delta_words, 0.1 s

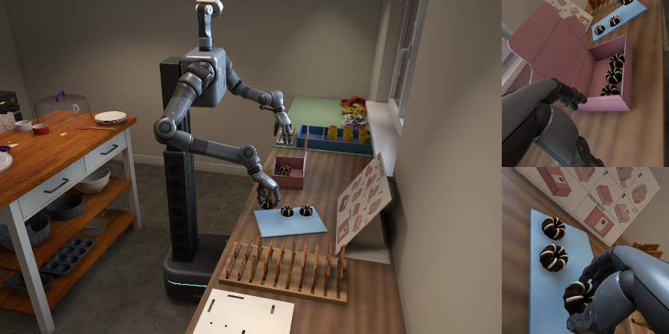R 86 815 1342, -4 99 -15, 87 -4 -49, 46, tips 17 13 124, 26 76 125, 6 75 125, -13 41 60. L 180 748 1920, -1 100 0, -49 0 87, 96, tips 16 13 122, 29 -105 124, 6 -107 125, -13 -40 67. Base. Camera 891, 1 44 90, 100 -2 0

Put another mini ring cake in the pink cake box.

R right 1 up 8 away 3 ccw 1 close 15t501505500i500497500m500499499r500500500 L close 1t500500500i500500500m500499500r500500500 B500500500
